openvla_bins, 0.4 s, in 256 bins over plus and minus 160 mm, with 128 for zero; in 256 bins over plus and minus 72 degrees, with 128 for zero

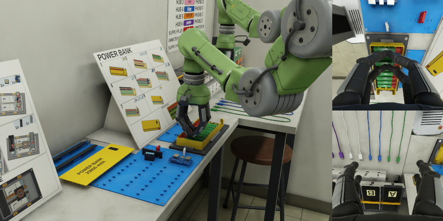R 225 -150 1361, -3 95 31, -32 29 -90, 126, tips 18 -74 147, 18 74 147, -18 74 147, -18 -75 146. L 79 59 1025, 1 92 39, -91 -15 39, 0, tips 19 4 146, 18 -5 146, -18 -6 146, -18 4 146. Base. Camera 420, 3 -95 -31

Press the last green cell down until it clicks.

129 127 126 128 128 128 255 128 128 128 128 128 128 128 128 128 128 128 128 128 146 132 128 128 128 0 128 128 128 128 128 128 128 128 128 128 128 128 128 128 128
